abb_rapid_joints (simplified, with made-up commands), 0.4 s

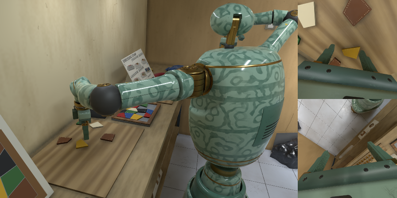R joints 29 134 -3 129 164 -96 55, 307 -362 311, 0 0 -100, 0 100 0, 110. L joints 95 87 -97 102 115 -93 113, 405 508 59, 0 0 -100, -94 34 0, 71. Torso joints 278. Base. Camera -384 827 585, 69 -60 -40, -64 -77 4
T_ROB_R: MoveAbsJ [29.1,133.6,-2.6,128.6,163.9,-95.8,54.6], v10, fine, tool0;
T_ROB_R: g_MoveTo 110.0;
T_ROB_L: MoveAbsJ [94.8,87.3,-97.4,101.8,114.9,-92.8,112.7], v10, fine, tool0;
T_ROB_L: g_MoveTo 71.3;
Set_torso [278.3];
Set_base [0.0,0.0,0.0];

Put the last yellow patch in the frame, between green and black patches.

T_ROB_L: MoveAbsJ [93.4,88.6,-97.5,98.8,114.3,-90.6,109.9], v80, fine, tool0;
